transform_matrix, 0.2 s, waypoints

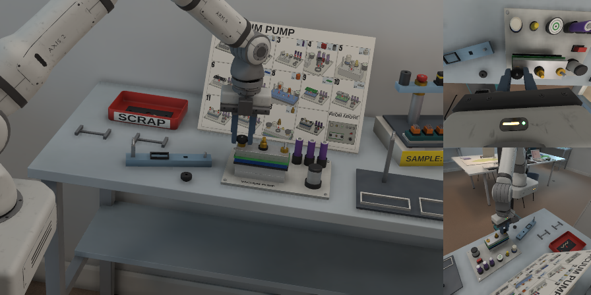R 454 -472 100, 1 -1 -100, 3 -100 1, 26. Base. Camera -1063 -479 863, 89 3 -46, 7 -99 7
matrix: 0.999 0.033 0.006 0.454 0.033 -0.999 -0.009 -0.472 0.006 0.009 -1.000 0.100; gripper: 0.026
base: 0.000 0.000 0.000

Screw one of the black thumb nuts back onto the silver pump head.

matrix: 0.999 0.045 0.006 0.454 0.045 -0.999 -0.009 -0.473 0.005 0.010 -1.000 0.100; gripper: 0.040
